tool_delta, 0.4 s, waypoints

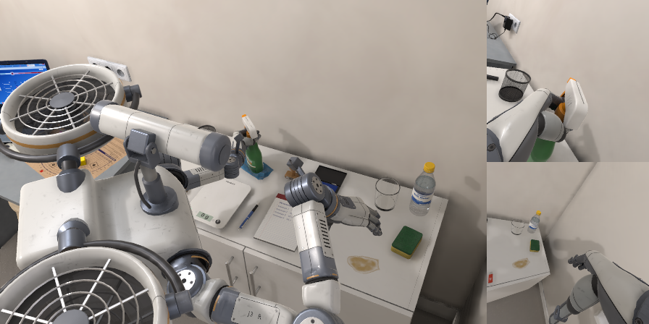R 145 881 650, 0 100 0, 96 0 29, 96, tips 15 -12 123, 21 106 124, 4 106 125, -13 107 122, -28 104 102. L -62 1150 1297, 76 32 57, 59 5 -81, 0, tips 16 -44 122, 24 -56 123, 5 -50 121, -10 -43 56, -22 -42 51. Camera 1303, -7 70 71, 100 10 0

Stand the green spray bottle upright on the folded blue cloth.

R500500500 L488504503500511499501t499505500i500495500m500494501r500500500l500500500
